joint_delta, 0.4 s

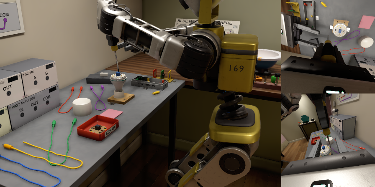R joints 68 78 -75 108 -8 42 -94, 446 -186 217, 30 95 -9, 95 -30 2, 46. L joints 108 -10 -81 50 -72 96 -130, 460 -127 257, -4 -19 -98, 24 95 -20, 32. Torso joints 338. Base. Camera -81 1010 496, 32 -87 -36, -94 -34 -1

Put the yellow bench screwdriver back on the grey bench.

R501500500500500500501500 L470518500532494472471468 B500500500
